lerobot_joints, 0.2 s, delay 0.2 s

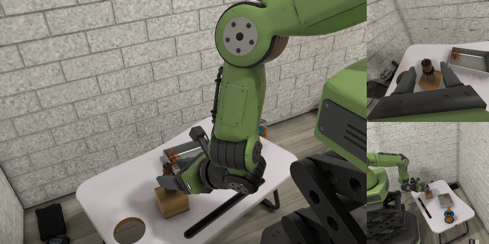R joints -37 110 15 80 34 -69 -158, 401 285 395, 78 39 -49, 45 -89 1, 62. Torso joints 21. Camera -114 444 900, 78 -30 -56, -40 -91 -7
{"j1.pos": -37.2, "j2.pos": 109.8, "j3.pos": 15.2, "j4.pos": 79.8, "j5.pos": 34.0, "j6.pos": -69.1, "j7.pos": -158.4, "grip.pos": 66, "t1.pos": 20.5}

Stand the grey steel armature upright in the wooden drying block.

{"j1.pos": -41.0, "j2.pos": 88.2, "j3.pos": 10.9, "j4.pos": 106.7, "j5.pos": 35.5, "j6.pos": -57.4, "j7.pos": -147.1, "grip.pos": 66, "t1.pos": 22.1}
